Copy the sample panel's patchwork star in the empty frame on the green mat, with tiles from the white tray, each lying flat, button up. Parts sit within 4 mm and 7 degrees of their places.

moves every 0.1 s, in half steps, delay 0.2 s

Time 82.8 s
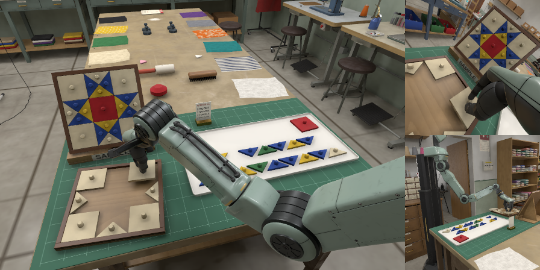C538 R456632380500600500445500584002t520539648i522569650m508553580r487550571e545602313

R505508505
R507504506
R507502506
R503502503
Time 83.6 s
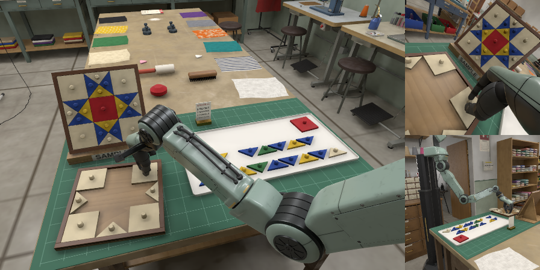C538 R458636381500600500445500584002t520539648i522569650m508553580r487550571e547603313

R500502500t500502500i500498500
Rt501500500i500499500
R500500500t500499500i500501500
hold
Rt500499500i500501500
Rt500499500i500502500
Rt500495500i499506500
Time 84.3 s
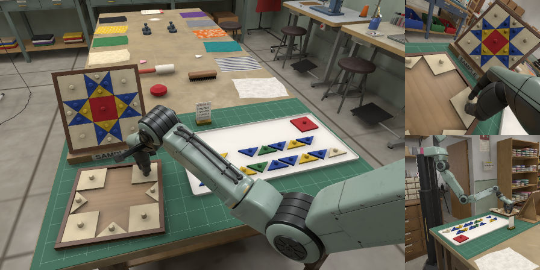C538 R458636381500600500445500584004t520538648i522570650m508553580r487550571e547603313

Ri499509499m500499504r500499504
Ri499507500m500500506r500499506
Rt499500500m500500506r500499506
R500490500m500501504r500499505
R502474500
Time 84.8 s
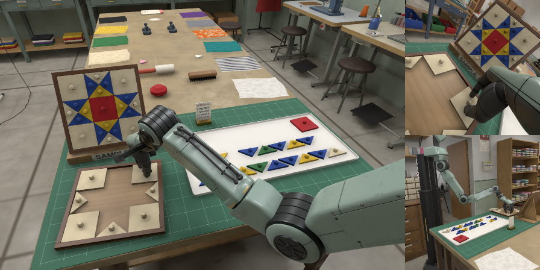C538 R458636381500600500445500584012t520533648i521578650m508552584r487549574e547603313

R512460503500504500500m499500502
R532454506500510500500
R557462510500518498500
R581476513500524498500m500500501
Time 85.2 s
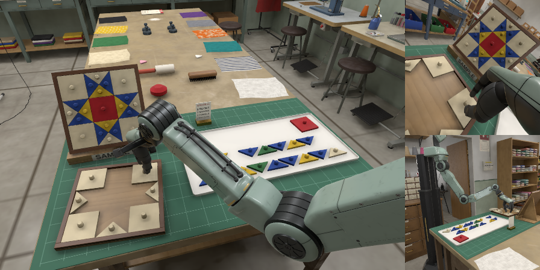C538 R459631382500600500446500584013t519534648i521579650m508553588r487548579e547603313

R595490515498528500500
R603498517498530500500
R603500517499532498500
R603502517500532498500
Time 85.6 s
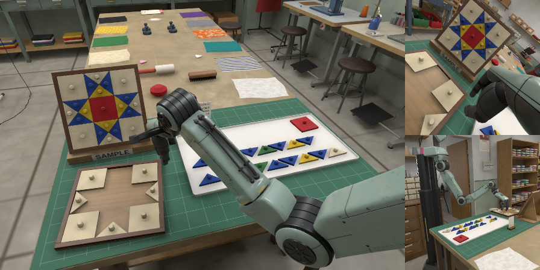C538 R475625384499600500461499592012t519534648i521579650m508552590r487548579e553606312

R605502517500532498500
R605502515499532498500
R605502517499532498500
R603500517499530498500
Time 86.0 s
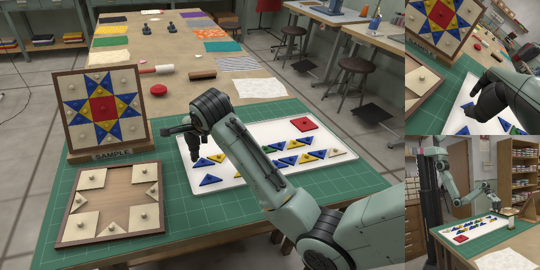C538 R498625388499600501485499599012t519534648i521579650m508552590r487548579e564611308

R603500517500530498500
R605502517501532496500
R605502517499532498500
R605500517499532498500
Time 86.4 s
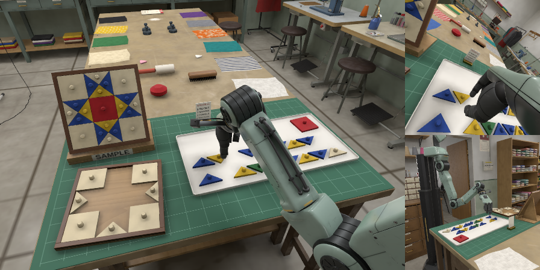C538 R522625391499600500508500600012t519534648i521579650m508552590r487548579e572613305

R603500517500532498500
R603502517500532498500
R605502517500532498500
R605500517500532498500
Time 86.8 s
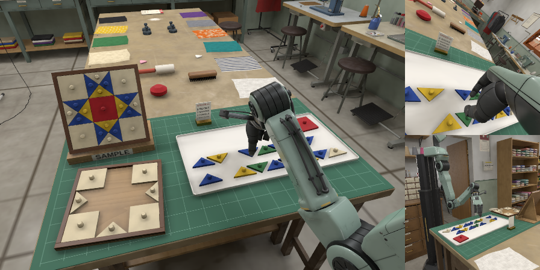C538 R545625394499600500532500595012t519534648i521579650m508552590r487548579e578615304

R605500517499532498500
R605502517499532496500
R605502517501532496500
R603500517500532498500
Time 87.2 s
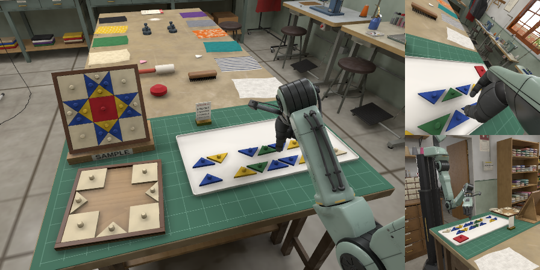C538 R568625398499600500554501584012t519534648i521579650m508552590r487548579e583615304

R605500517500532498500
R605502517500532498500
R601502516500530498500
R595504515500528498500
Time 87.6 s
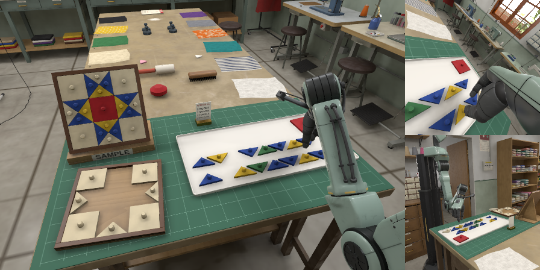C538 R591625401499600500573501569012t519534648i521579650m508552590r487548579e586615307

R579512513500524498500
R559524510500518498500
R535530506501512496500
R514530503
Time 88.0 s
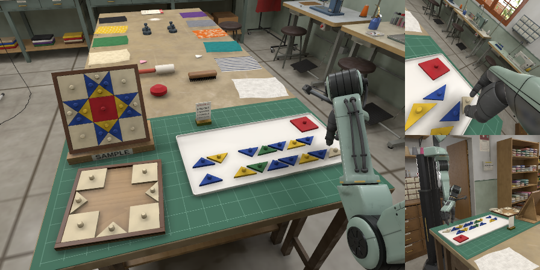C538 R612626404499600500585501552012t519534648i521579650m508552590r487548579e590614312

R502522500
R500510500500500500500
hold
hold
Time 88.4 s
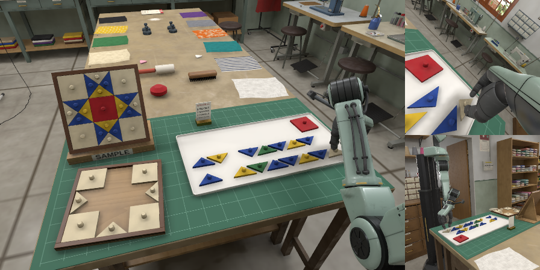C538 R616632405500600500588500547012t519534648i521579650m508552590r487548579e591614310

hold
R498500500
hold
hold
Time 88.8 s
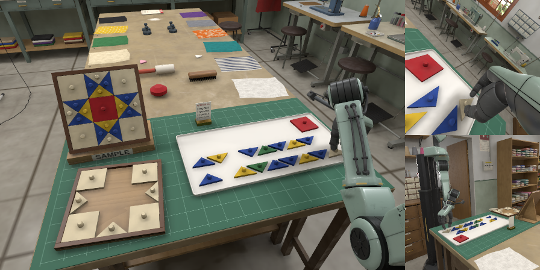C538 R616632405500600500588500547012t519534648i521579650m508552590r487548579e591614310

hold
R500510500t500503500i500496500
R500520500t500504500i500494500
R500520500t500504500i500494500
R500514500t500504500i501494500
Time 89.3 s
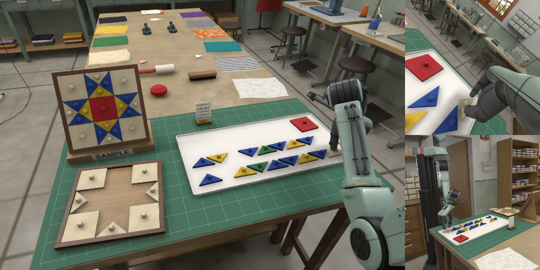C538 R616633405500600500588500547011t519535648i521578650m508552590r487548579e591614310

Rt500503500i501494500
Rt500503500i501494500
Rt500499500i501493499
Rt500503499i500496498m500500499
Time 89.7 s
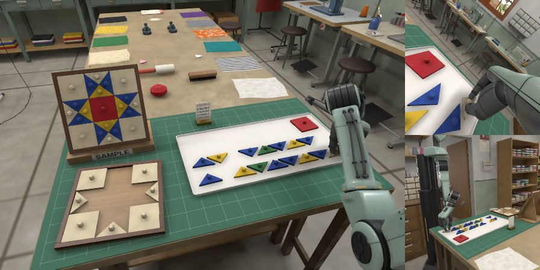C538 R616636405500600500588500547003t520539648i522571651m508552590r487548579e591614309

Rt501508498i501493497m500500497r500500498
Rt501512497i501492497m500500496r500500496
R500498500m500500496
R500486500i502490497m500500496r500500496
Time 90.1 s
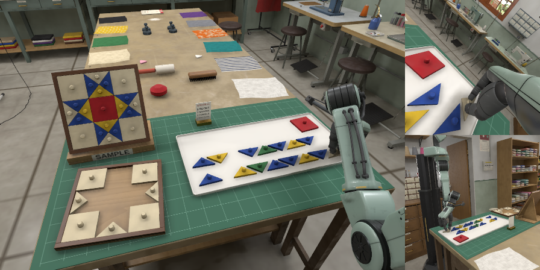C538 R616636405500600500588500547002t520539648i522568650m508552588r487548579e591615309

R498472500m500500496r500500497
R490456498500496500500m500500496r500500497
R480446497500490500500m500500496r500501497
R458454494498480500500
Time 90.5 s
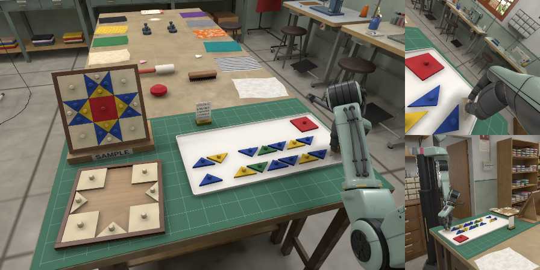C538 R616633405500600500588500547001t519540648i522568650m508553583r487548574e591614310

R438468491498470500500m500500497r500501497
R426482490500466500500m500500497r500501497
R424492490500464500500
R424498490500462502500m500501498r500501498
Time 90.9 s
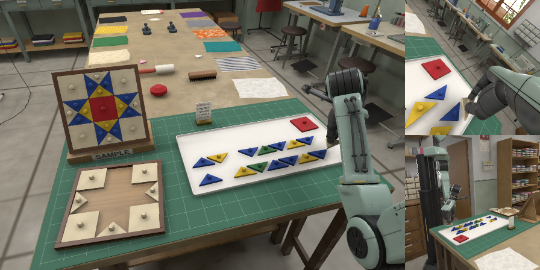C538 R607624404500600500580500560001t519540648i522568650m508553579r487550570e589614311

R424500490500462502500
R422500490500464502500
R423500488500464502500
R423502488500462502500
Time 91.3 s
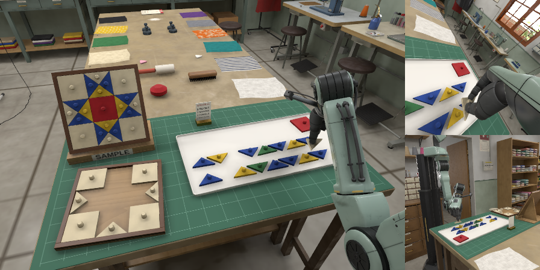C538 R590622402501600500560499580001t519540648i522568650m508554576r487551567e587615306

R422500490500462502500
R424500490500464502500
R424502490500464502500
R422502490500462502500
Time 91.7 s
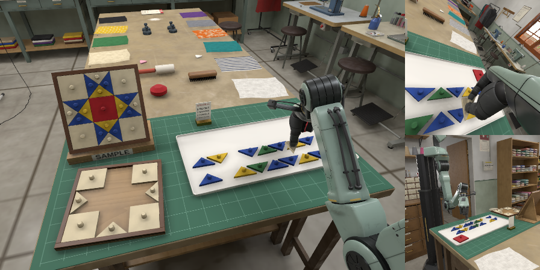C538 R573622400501600500535500594001t519540648i522568650m508554576r487551567e585616303

R422500490500462502500
R422500491500464502500
R422500491500464502500
R422500490500462502500
